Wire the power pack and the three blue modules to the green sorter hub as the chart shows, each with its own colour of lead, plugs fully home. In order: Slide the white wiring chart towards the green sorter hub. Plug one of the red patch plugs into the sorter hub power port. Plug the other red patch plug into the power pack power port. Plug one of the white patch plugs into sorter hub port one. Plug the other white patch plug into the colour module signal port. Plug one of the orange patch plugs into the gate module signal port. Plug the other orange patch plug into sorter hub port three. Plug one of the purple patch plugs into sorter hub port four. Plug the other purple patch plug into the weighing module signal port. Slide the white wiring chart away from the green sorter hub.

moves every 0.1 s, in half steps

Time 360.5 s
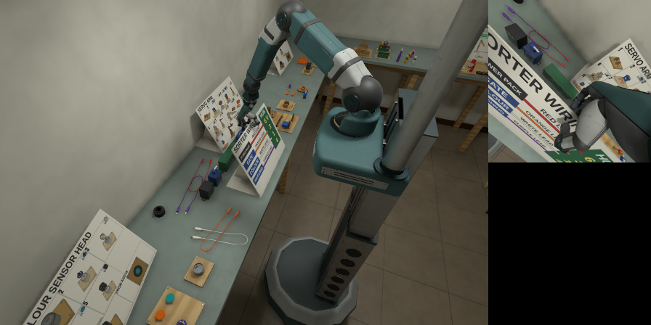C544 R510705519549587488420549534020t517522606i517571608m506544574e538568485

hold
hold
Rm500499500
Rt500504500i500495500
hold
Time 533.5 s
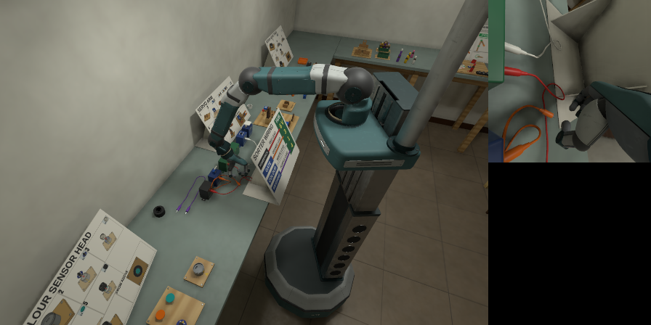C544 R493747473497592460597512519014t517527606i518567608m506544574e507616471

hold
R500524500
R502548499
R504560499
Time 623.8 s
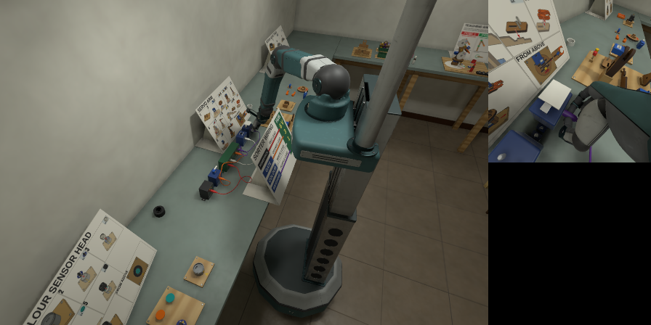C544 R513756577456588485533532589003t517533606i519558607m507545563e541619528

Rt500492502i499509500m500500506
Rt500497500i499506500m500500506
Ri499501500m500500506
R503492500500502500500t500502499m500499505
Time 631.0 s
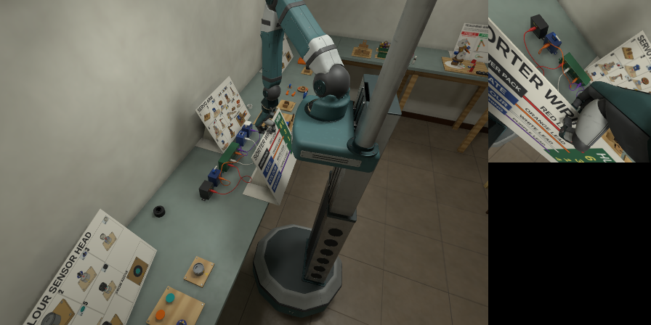C544 R531706507550586491419550532000t517534607i520548605m507546570e530557505

Rm500500497
hold
Ri504483487m500500497
R500500500
R497492502
R493482507
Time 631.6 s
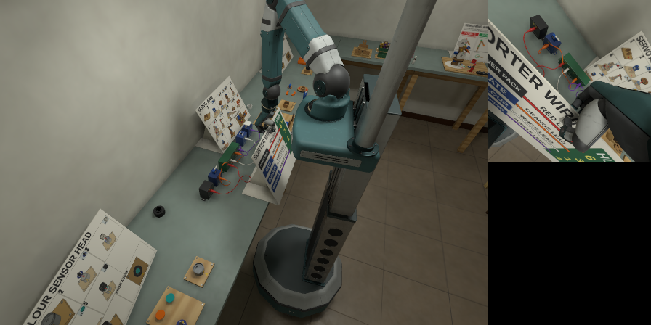C544 R531705508550586491419550532000t517535607i520548606m507547567e530557505

R482482516
R472490523i504483486m500499498
R465494527500502500500
R464498528
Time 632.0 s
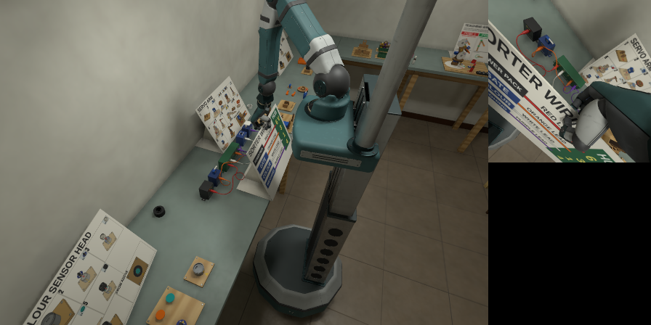C544 R525703512549586491419549532000t518535607i520548606m507547566e530555503

R465502527500502500500
R470506524
R480512517
R491516509
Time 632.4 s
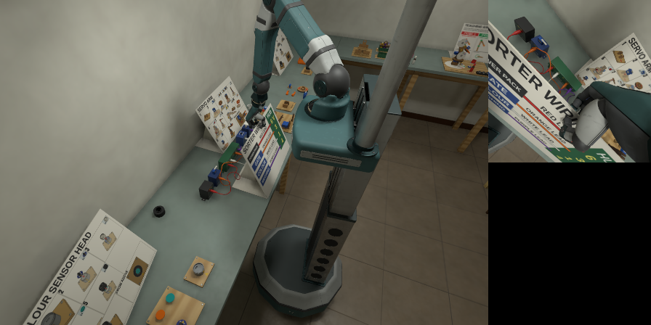C544 R520705517549586490419550532000t518534607i520548606m506547566e528557504

R498512501501502502500
hold
hold
R503506498500500500500t502517489i503487490m500499499
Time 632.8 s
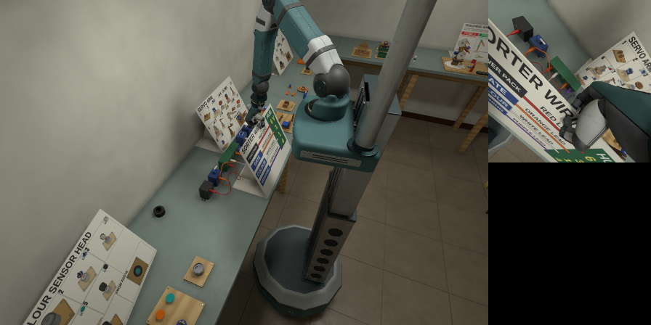C544 R519705517549586490420550533000t518534607i520548606m506548566e527558504

Rt501506497i501495497m500499500
Rt500499500i500501500m500500501
Rt500497500i500503501m501500500
Rt500495500i499505501m500500499
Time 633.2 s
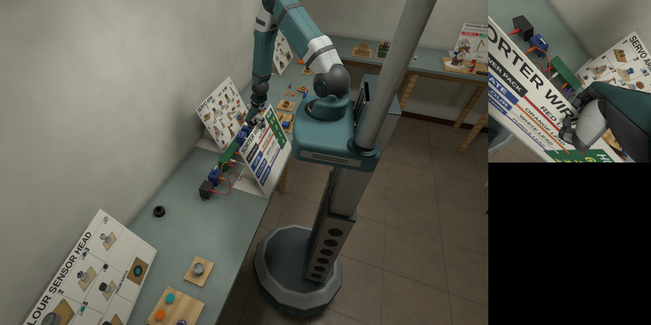C544 R519706517549586490420550533002t518532608i520550606m507548566e527559504

R502502496t499488498i497520501m500498503
Rt499487500i498517501m499498504
Rt500496499m499496507
R500498500t500503500m499498506
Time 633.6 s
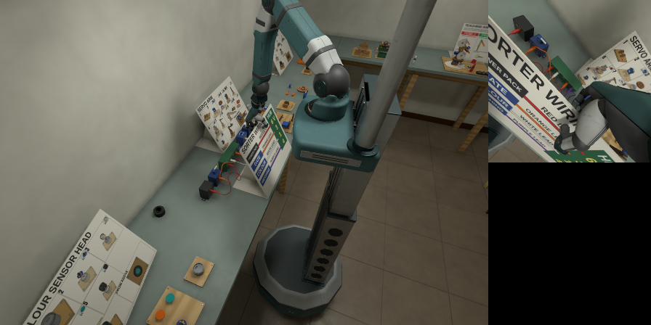C544 R520706517549586490420550533019t517522607i518567608m506545572e527559505

R491484501500498500500m500499505
R482468503500496500500t500503500m500499506
R475456503500494500500m500498504
R472450505500494500500m500499500
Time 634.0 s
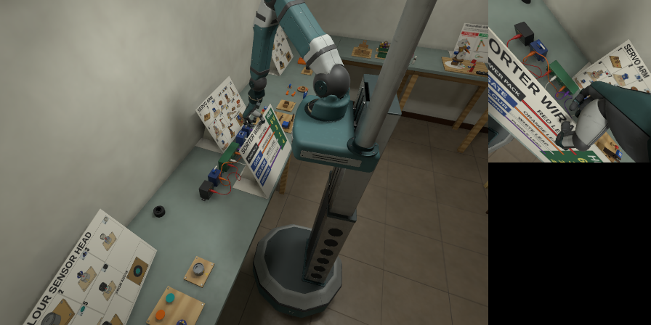C544 R516699517549586492419550530015t517526607i518568608m506543578e528554501

R475456506500496500500
R481468504500496500500
R488482501m500500499
Rm500501498
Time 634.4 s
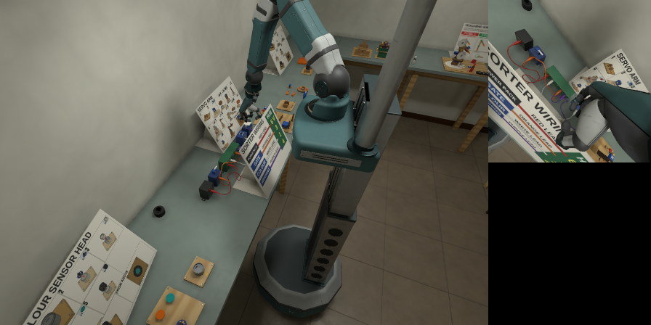C544 R512693518550587493418549528014t517526607i518568608m506543576e529549496

hold
hold
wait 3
R495478503t499493500i498507500
R487456507500498500500
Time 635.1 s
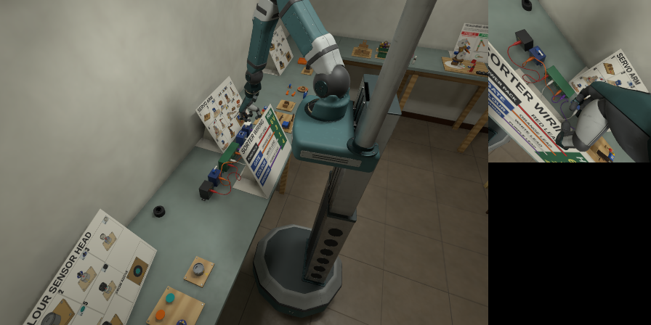C544 R512691519550587493418549528017t517524607i517569608m506544574e530548495

R480434507i499505500
R477424509500496500500
R479434508
R485454506500498500500
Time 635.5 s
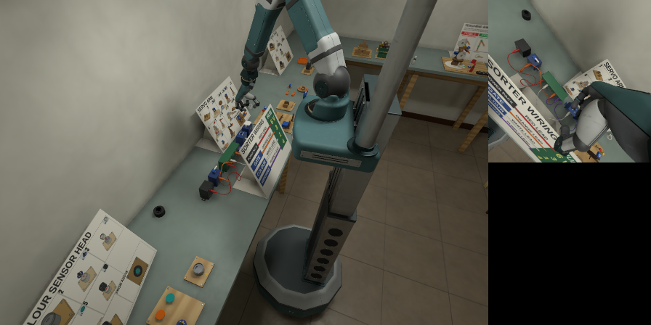C544 R508677520550587494417549527025t516519607i516574608m506544574e535540488

R492476506
hold
hold
R500500500
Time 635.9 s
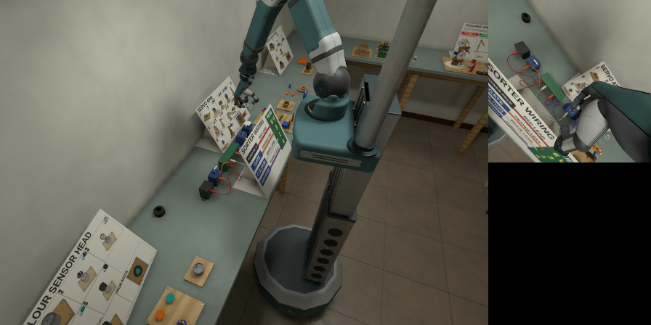C544 R507674521550587494417549526025t516519607i516574608m506544574e536538486

hold
hold
hold
hold
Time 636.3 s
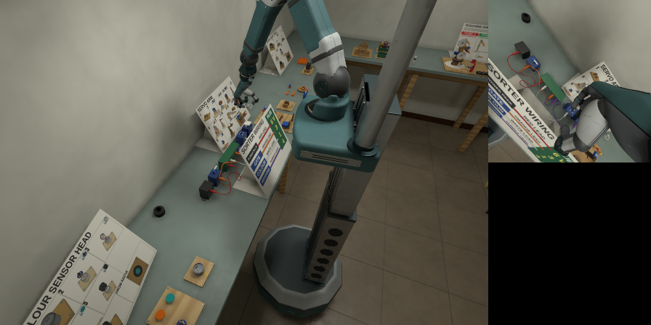C544 R506674521550587494417549526025t516519607i516574608m506544574e536538486

hold
hold
hold
hold
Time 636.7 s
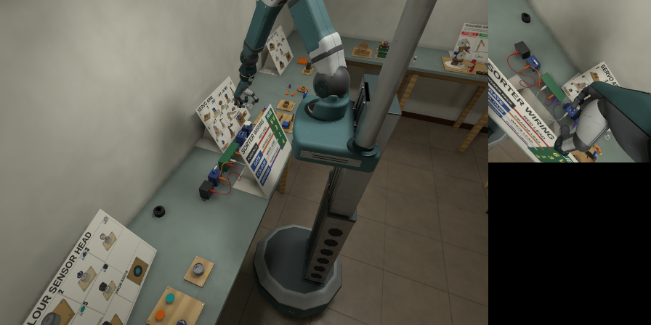C544 R506674521550587494417549526025t516519607i516574608m506544574e536538486

done
